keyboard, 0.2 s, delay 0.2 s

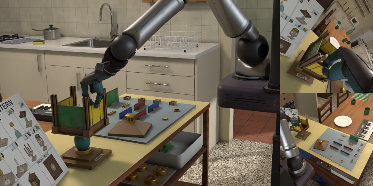R -165 392 1348, 0 99 16, -89 -8 44, 0, tips 14 38 124, 23 51 125, 6 53 125, -10 42 56, -22 41 51. Base. Camera 1460, -1 26 97, 100 3 0

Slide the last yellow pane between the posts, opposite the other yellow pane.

> r2 z4 thumb -1 -7 2 index 1 7 1 middle 0 5 1
